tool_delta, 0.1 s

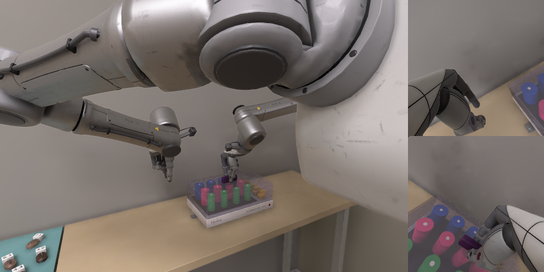R 88 345 822, -2 100 3, -42 -3 91, 1, tips 17 38 133, 17 62 135, 7 49 68, -11 47 60. L -134 298 742, 9 100 4, 47 -1 -88, 7, tips 16 -34 134, 17 -68 135, 7 -47 80, -11 -43 71. Base. Camera 466, -1 21 98, 100 2 0

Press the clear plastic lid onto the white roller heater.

R498500507501499500499t503529488i506471486m500499500r500499500 L500496502500500500501t500500500i500500500m500500500r500500500 B500500500
